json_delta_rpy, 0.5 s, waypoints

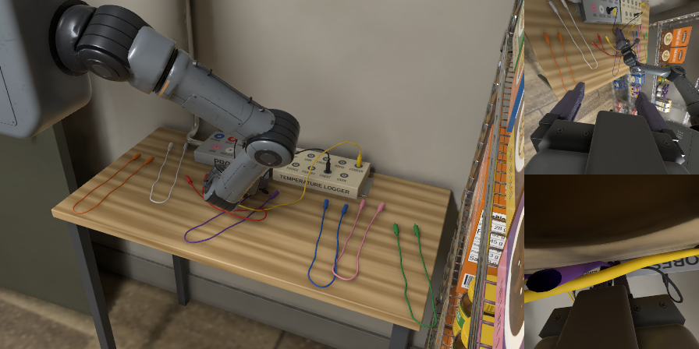R 491 -325 18, 84 -19 -50, 22 98 0, 12. L 350 144 372, 3 -73 -68, -32 -65 69, 94. Base. Camera -647 -811 844, 77 33 -54, 39 -92 0

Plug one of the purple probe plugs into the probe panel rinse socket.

{"right": {"position": {"x": 0.6, "y": 1.3, "z": 33.5}, "rotation": {"roll": 9.9, "pitch": -0.1, "yaw": -4.9}, "grip": 0.06}, "left": {"position": {"x": 0.0, "y": 0.2, "z": 0.3}}, "base": {"forward": 0.0, "left": -0.1, "turn_left": 0.0}}
